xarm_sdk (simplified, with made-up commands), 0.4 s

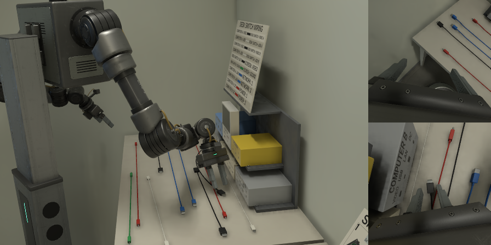R 396 -424 840, -4 -42 -91, -100 10 0, 35. L 333 320 929, 62 0 -79, 0 -100 0, 110. Base. Camera -509 -1403 1486, 58 76 -29, 78 -62 -5
right.set_servo_cartesian([395.9, -423.6, 839.6, 180.0, -24.9, -95.7])
right.set_gripper_position(269)
left.set_servo_cartesian([333.1, 319.9, 928.8, 179.8, -38.0, -0.1])
left.set_gripper_position(850)
base.move(0.0, 0.0, 0.0)

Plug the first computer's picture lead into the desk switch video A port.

right.set_servo_cartesian([395.3, -425.4, 820.0, 180.1, -25.0, -95.6])
left.set_servo_cartesian([333.1, 320.0, 928.8, 179.8, -38.0, -0.1])
base.move(-0.1, 0.0, 0.0)
